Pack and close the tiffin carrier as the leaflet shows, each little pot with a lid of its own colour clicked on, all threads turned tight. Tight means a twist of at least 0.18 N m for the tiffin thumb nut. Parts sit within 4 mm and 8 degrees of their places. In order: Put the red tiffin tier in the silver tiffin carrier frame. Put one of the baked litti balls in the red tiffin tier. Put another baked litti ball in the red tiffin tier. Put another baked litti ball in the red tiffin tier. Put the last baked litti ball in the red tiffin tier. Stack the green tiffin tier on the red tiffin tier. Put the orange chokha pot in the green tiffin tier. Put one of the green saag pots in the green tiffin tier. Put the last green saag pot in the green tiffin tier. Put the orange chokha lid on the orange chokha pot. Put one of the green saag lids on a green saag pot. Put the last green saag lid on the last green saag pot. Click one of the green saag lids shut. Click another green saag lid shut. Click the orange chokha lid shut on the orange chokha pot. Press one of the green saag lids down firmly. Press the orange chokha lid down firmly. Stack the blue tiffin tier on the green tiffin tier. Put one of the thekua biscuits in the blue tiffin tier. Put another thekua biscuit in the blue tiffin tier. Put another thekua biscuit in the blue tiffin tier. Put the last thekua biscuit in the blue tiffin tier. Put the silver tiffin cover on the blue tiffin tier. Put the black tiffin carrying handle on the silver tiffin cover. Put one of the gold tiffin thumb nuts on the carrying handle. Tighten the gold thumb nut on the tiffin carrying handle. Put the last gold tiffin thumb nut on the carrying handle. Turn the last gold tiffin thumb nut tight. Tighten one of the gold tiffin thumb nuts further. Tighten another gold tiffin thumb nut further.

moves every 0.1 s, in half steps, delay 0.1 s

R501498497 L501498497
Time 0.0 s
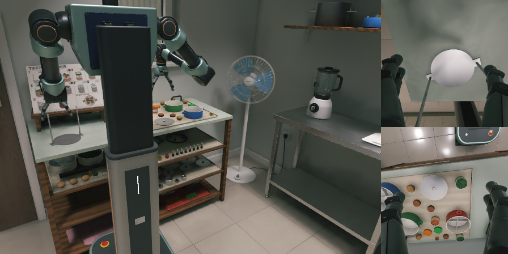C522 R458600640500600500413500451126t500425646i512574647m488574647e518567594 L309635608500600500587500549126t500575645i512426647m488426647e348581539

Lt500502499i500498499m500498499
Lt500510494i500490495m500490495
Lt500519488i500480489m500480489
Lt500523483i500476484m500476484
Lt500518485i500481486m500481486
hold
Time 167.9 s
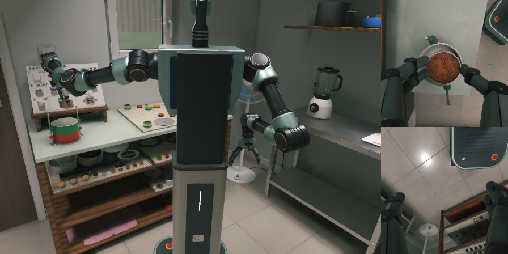C522 R573668545500600500400500493126t500425646i512574647m488574647e595599469 L332613598518598512557500418046t500532645i512468647m488469646e375568533

L503564501500500500500
L502542499
L503532498
L503530498
L502532499
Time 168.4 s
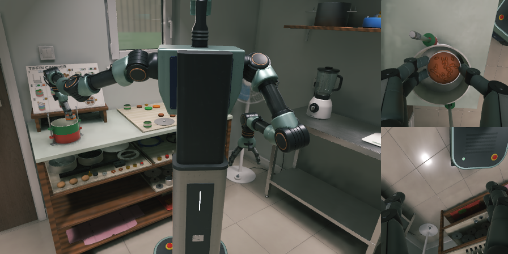C522 R573668545500600500400500493126t500425646i512574647m488574647e595599469 L332630599518598512557500418046t500532645i512468647m488469646e378574535

L502536499
L504540500
L503536498
L503524498
L502510499
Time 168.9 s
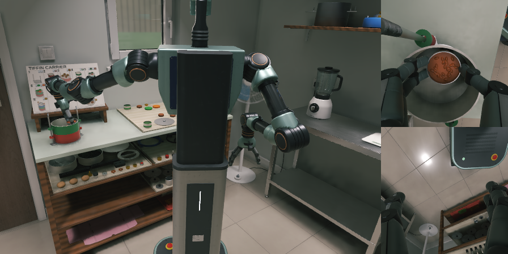C522 R573668545500600500400500493126t500425646i512574647m488574647e595599469 L333641599518598512557500418046t500532645i512468647m488469646e380578537

L502500499
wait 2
Lt500492498i500507499m500506499
Lt500501500i500501500m500501500
Lt500501500i500498500m500499500
Lt500502500i500497500m500497500
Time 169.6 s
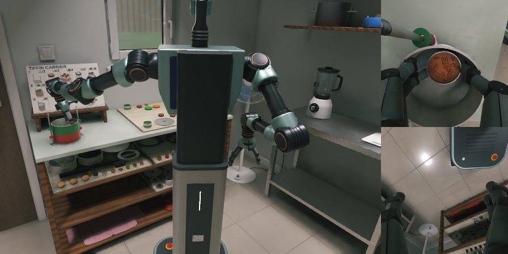C522 R573668545500600500400500493126t500425646i512574647m488574647e595599469 L333643599518598512557500418048t500533645i512468647m488469646e380578538

Lt500502500i500496500m500496500
hold
L503498498t500502500
Lt500503500
L502486499
L502464499i500498500
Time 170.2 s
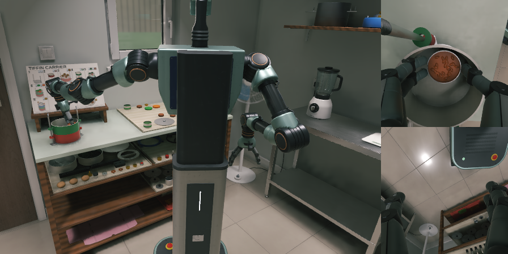C522 R573668545500600500400500493126t500425646i512574647m488574647e595599469 L333642599518598512557500418054t500535645i512465647m488465646e380578538

L502448499
L502446496i500499500
L503458498i500501500
L502478499i500501500
hold
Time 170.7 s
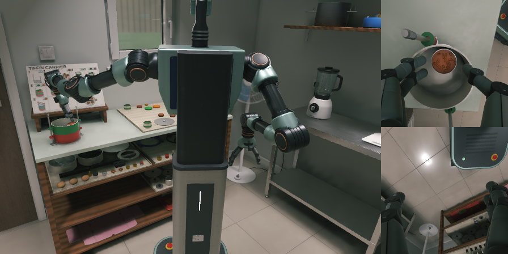C522 R573668545500600500400500493126t500425646i512574647m488574647e595599469 L333631599518598512557500418057t500538645i512463647m488465646e378575535

hold
hold
R502496499 L503494498
R502486499e500486500 L503484498e499486498
R502470499e497470499 L503468498e500470500
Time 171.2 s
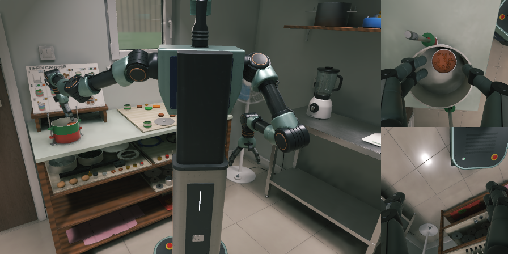C522 R573668545500600500400500493126t500425646i512574647m488574647e595598469 L333631599518598512557500418056t500538645i512464647m488465646e378574535

R502458499e500458500 L502454499e500458500
R503450498e507456500 L502446499e499456498
R503450498e507456500 L502446499e499456498
R502452499e503456501 L503450498e499456498
R502458499e500458500 L502456496e500458500
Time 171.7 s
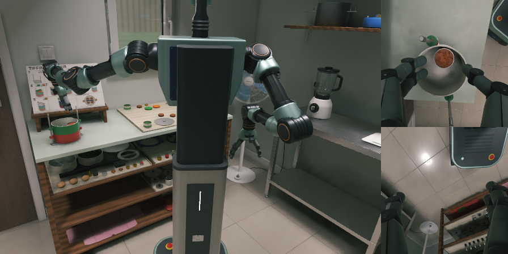C522 R573655545500600500400500493126t500425646i512574647m488574647e596586469 L333618599518598512557500418056t500538645i512464647m488465646e378562534

R502458499e500458500 L501456497e500458500
R502460499e499458498 L502456499e501460502
R502460499e497458499 L503458498e501460502
R502460499e499458498 L503458498e500460500
R502458499e500458500 L503456498e500458500
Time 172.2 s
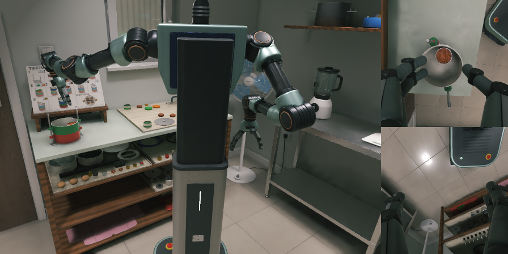C522 R573644545500600500400500493126t500425646i512574647m488574647e596575469 L333607599518598512557500418056t500538645i512464647m488465646e378551534

R503468498e493460500 L502464499e501462502
R503482498e492474498 L502480499e502474503
hold
hold
hold
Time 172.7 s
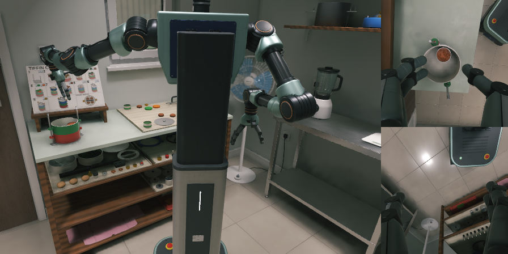C522 R573639545500600500400500493126t500425646i512574647m488574647e595569469 L333602599518598512557500418056t500538645i512464647m488465646e378545535

hold
hold
L520496502502510503500t500506500i500494500m500493500
L541498506505522504500
L571502513509538506500
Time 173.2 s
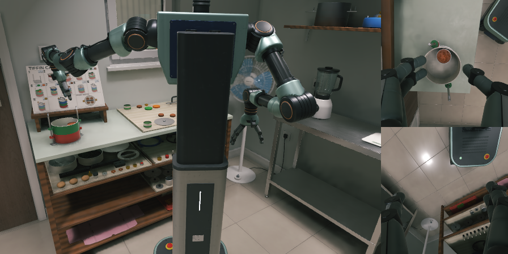C522 R573639545500600500400500493126t500425646i512574647m488574647e595569469 L335602600517598512552501415062t500540645i512461647m488462646e378546533

L602504522511552510500m500498500
L620508525513562513500
R502500499 L630508529514570512500
L629510532513572513500
L625510532513572513500
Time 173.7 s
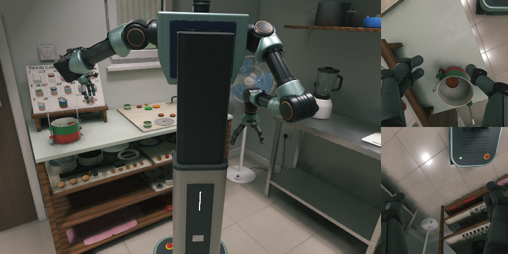C522 R573639544500600500400500493126t500425646i512574647m488574647e595569469 L364604606514598514499515401068t500543645i512458647m488458646e377549522

L626510531513572513500
L626508531511570514500
L629508532509572515500
L625508532509572515500
L626510531510572517500
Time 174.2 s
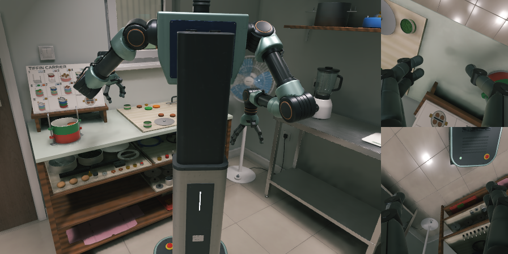C522 R573639545500600500400500493126t500425646i512574647m488574647e595569469 L398607615510598516435519426068t500543645i512458647m488458646e391569528

L625510529510570517500
L625510529508570516500
L626508531508572516500
L624508530507570519500
L617508527506564517500
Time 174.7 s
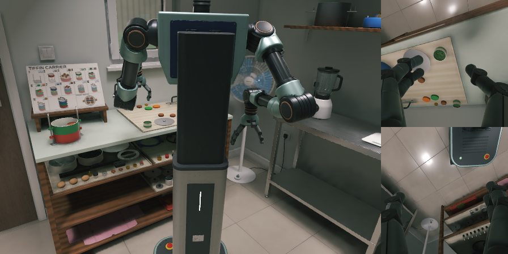C522 R573639545500600500400500493126t500425646i512574647m488574647e595569469 L432611624507598519402510485068t500543645i512458647m488458646e427587540

L591506520504550514500
L561504512503534510500
L529502506503518505500
L507500500
hold
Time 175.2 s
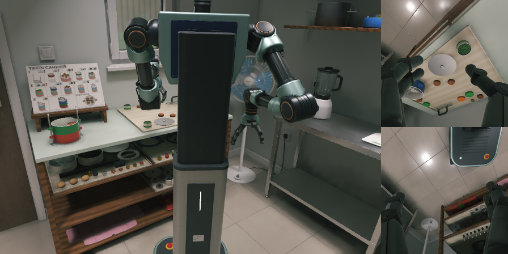C522 R574639545500600500400500493126t500425646i512574647m488574647e595569469 L451612629504598520402500519068t500543645i512458647m488458646e454588545

hold
hold
hold
L498500497
L496500498
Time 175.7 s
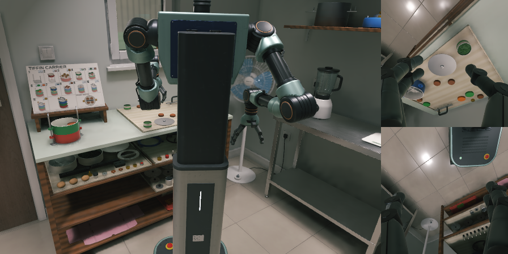C522 R574639545500600500400500493126t500425646i512574647m488574647e595569469 L450612629504598520402500519068t500543645i512458647m488458646e454588545

hold
hold
hold
B503498504
B513492514
B526484529
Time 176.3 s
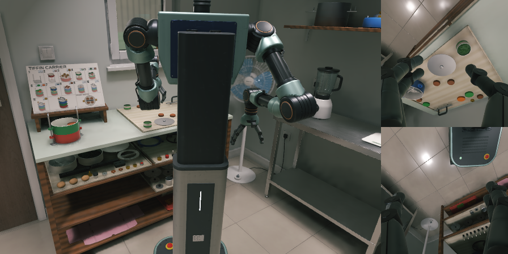C522 R573638546500600500400500492126t500425646i512574647m488574647e597569473 L449612629504598521402500518068t500543645i512458647m488458646e454588546

B537476542
B545472550
B548471553
B546472550
B539476544
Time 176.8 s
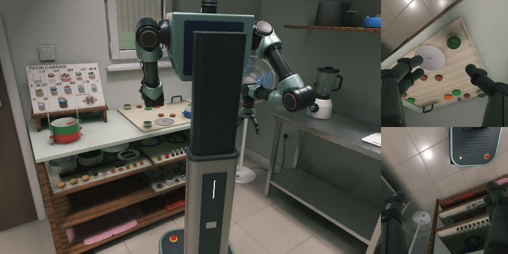C522 R576639576500600500403500478126t500425646i512574647m488574647e609569504 L441612640500598521400500503068t500543645i512458647m488458646e457588557

B528483532
B514492517
hold
hold
hold
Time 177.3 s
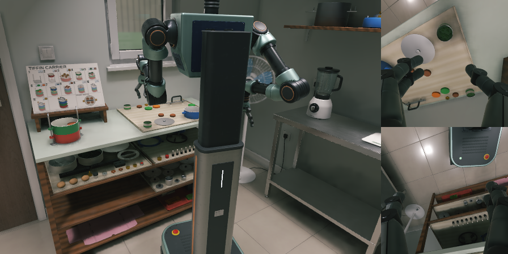C522 R575639596500600499405500468126t500425646i512574647m488574647e615569527 L434613646498598520400500493068t500543645i512458647m488458646e458588564

L501500502
hold
hold
hold
hold
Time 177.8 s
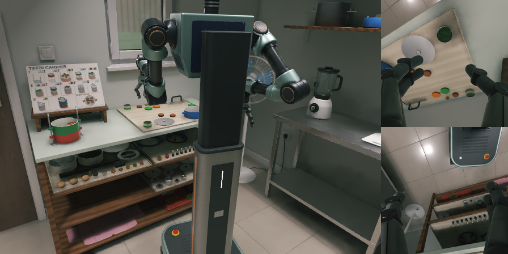C522 R575639595500600500405500468126t500425646i512574647m488574647e615569527 L434613645498598520400500493068t500543645i512458647m488458646e459588565

hold
R501502497 L501502497
R500514500e500516500 L500514500e500514500
R500530500e500532500 L500530500e500532500
R499542498e499542498 L499542498e500542500
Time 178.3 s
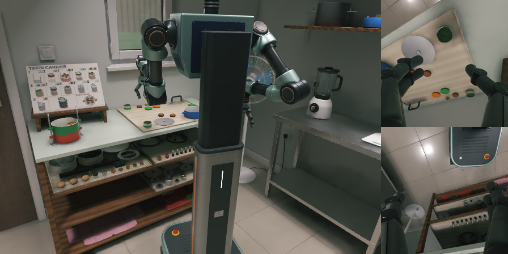C522 R575640595500600500405500468126t500425646i512574647m488574647e614570527 L434614645498598521400500493068t500543645i512458647m488458646e459589564

R499550498e493544497 L499548498e501544497
R501548497e495544499 L501548497e501544497
R501542497e500542500 L501542497e501542497
R499536498e500540500 L501536497e500540500
R499538498e500540500 L501538497e500540500
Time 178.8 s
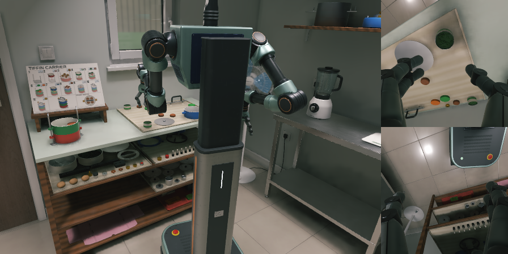C522 R575653595500600500405500468126t500425646i512574647m488574647e614582527 L434627645498598521400500493068t500543645i512458647m488458646e459601564

R499540498e500542500 L499540498e500542500
R501540497e500542500 L499540498e500542500
R501538497e501540502 L501538497e500540500
R501538497e503540501 L501538497e500540500
R500530500e507538503 L501528497e499538503
